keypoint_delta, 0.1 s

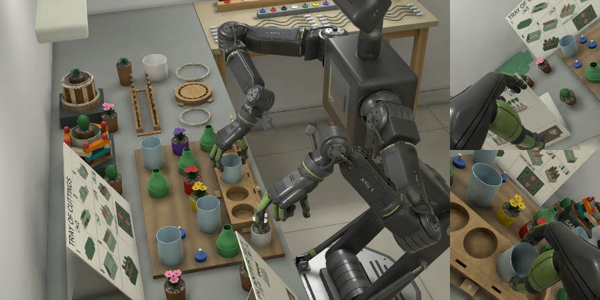R -27 1201 1575, 1 100 1, -94 1 -33, 58, tips 15 9 125, 24 81 126, 6 82 125, -10 42 57, -22 41 52. L 97 1020 1130, 0 100 0, 98 0 21, 91, tips 15 7 124, 24 -99 125, 6 -100 125, -10 -40 66, -22 -38 60. Base. Camera 1301, -2 59 81, 100 4 0

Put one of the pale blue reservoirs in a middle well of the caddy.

R499495500504500501496500498t500497500i500504500m500504500r500500500l501499501 L475500511490499502509499500t500494500i500504500m500506500r500501500l500500500
